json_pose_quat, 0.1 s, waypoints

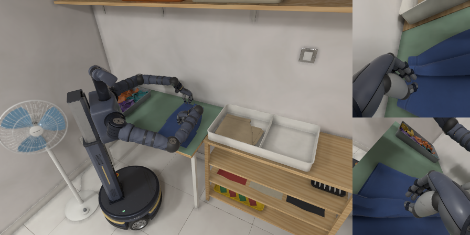R 507 -91 861, -13 18 -98, -43 88 22, 8, tips 15 35 124, 21 58 125, 4 58 125, -13 59 122, -27 61 109. L 663 161 851, -5 5 -100, -94 34 6, 6, tips 15 -38 123, 21 -57 125, 4 -60 125, -13 -59 122, -28 -61 109. Base. Camera 107 -1300 1880, 23 77 -60, 93 -35 -9
{"right": {"position": [0.507, -0.091, 0.861], "rotation": [0.045, 0.228, -0.967, -0.102], "gripper": 0.008, "thumb": [0.015, 0.035, 0.124], "index": [0.021, 0.058, 0.125], "middle": [0.004, 0.058, 0.125], "ring": [-0.013, 0.059, 0.122], "little": [-0.027, 0.061, 0.109]}, "left": {"position": [0.663, 0.161, 0.851], "rotation": [0.004, 0.575, -0.817, -0.036], "gripper": 0.006, "thumb": [0.015, -0.038, 0.123], "index": [0.021, -0.057, 0.125], "middle": [0.004, -0.060, 0.125], "ring": [-0.013, -0.059, 0.122], "little": [-0.028, -0.061, 0.109]}, "base": [0.000, 0.000, 0.000]}

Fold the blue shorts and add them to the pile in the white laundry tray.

{"right": {"position": [0.508, -0.060, 0.841], "rotation": [0.030, 0.229, -0.970, -0.077], "thumb": [0.015, 0.036, 0.124], "middle": [0.004, 0.059, 0.124], "ring": [-0.013, 0.060, 0.122]}, "left": {"position": [0.655, 0.153, 0.831], "rotation": [0.004, 0.576, -0.817, -0.033], "gripper": 0.000, "thumb": [0.015, -0.044, 0.121], "index": [0.021, -0.053, 0.123], "middle": [0.004, -0.058, 0.124], "ring": [-0.013, -0.060, 0.122]}, "base": [0.000, 0.000, -0.001]}
